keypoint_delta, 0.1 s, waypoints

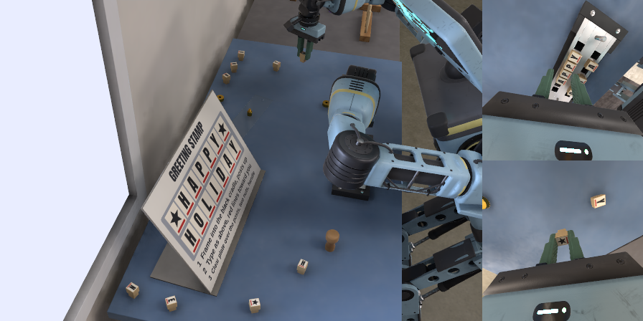R 236 949 1512, -1 100 0, -76 0 65, 21. L 316 953 1071, 0 100 0, 100 0 1, 35. Base. Camera 1033, 2 69 72, 100 -2 0

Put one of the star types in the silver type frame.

R521492417500500528503501470 L444500397487499534514500463 B500500500
